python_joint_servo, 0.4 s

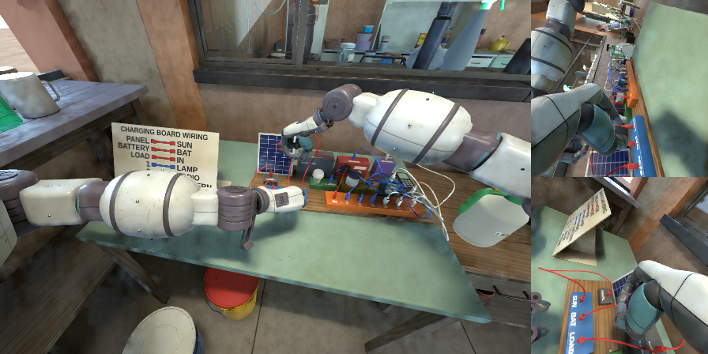R joints 110 35 -80 91 84 -58 -3, 812 -11 174, 0 0 -100, 54 84 0, 0, tips 24 48 134, 28 64 136, 9 56 80. L joints 99 49 -92 129 7 -45 21, 669 0 113, 74 0 -67, -19 96 -21, 12, tips 21 -35 153, 23 -81 155, 8 -55 93. Torso joints 405. Base. Camera 230 11 584, 75 10 -66, 14 -99 0
right.servo_j([1.925, 0.618, -1.397, 1.593, 1.467, -1.004, -0.050])
right.gripper.move(0.000)
right.move_thumb(0.024, 0.048, 0.134)
right.move_index(0.028, 0.064, 0.136)
right.move_middle(0.009, 0.056, 0.080)
left.servo_j([1.729, 0.847, -1.611, 2.251, 0.127, -0.784, 0.363])
left.gripper.move(0.012)
left.move_thumb(0.021, -0.035, 0.153)
left.move_index(0.023, -0.081, 0.155)
left.move_middle(0.008, -0.055, 0.093)
torso.move(0.405)
base.move(0.000, 0.000, 0.000)

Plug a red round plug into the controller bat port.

right.servo_j([1.925, 0.618, -1.397, 1.594, 1.467, -1.004, -0.049])
right.move_thumb(0.024, 0.046, 0.136)
right.move_index(0.027, 0.068, 0.138)
right.move_middle(0.009, 0.055, 0.083)
left.servo_j([1.773, 0.863, -1.599, 2.282, 0.193, -0.800, 0.342])
left.move_index(0.023, -0.080, 0.155)
left.move_middle(0.008, -0.055, 0.092)
